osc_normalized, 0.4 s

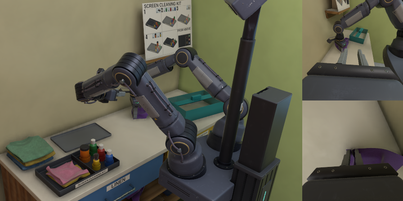R 600 -82 13, 0 0 -100, 82 -57 0, 14. L 466 158 263, 12 -94 -31, -99 -13 0, 32. Base. Camera -549 1070 854, 61 -68 -41, -72 -69 7

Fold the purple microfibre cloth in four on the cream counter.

[0.001, -0.001, 0.005, 0.000, 0.000, 0.000, 0.90, 0.000, 0.000, 0.000, 0.000, 0.000, 0.000, 0.42, 0.000, 0.000, 0.000]
